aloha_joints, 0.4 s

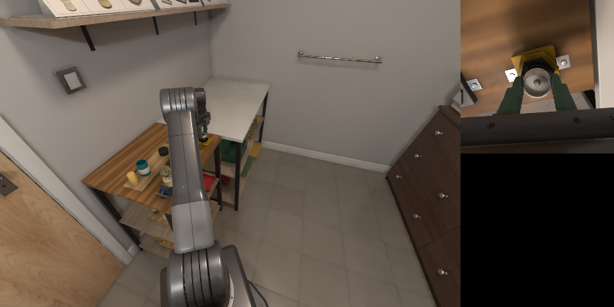R joints 6 65 37 0 78 132, 760 -144 59, 0 0 -100, 67 -74 0, 37. Torso joints 398. Base. Camera -87 -27 648, 72 -24 -66, -31 -95 0
[0.110, 1.132, 0.646, -0.004, 1.363, 2.298, 0.33, 0.398, 0.000, 0.000, 0.000]

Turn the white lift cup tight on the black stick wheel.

[0.110, 1.135, 0.642, -0.002, 1.368, 2.923, 0.43, 0.398, 0.000, 0.000, 0.000]
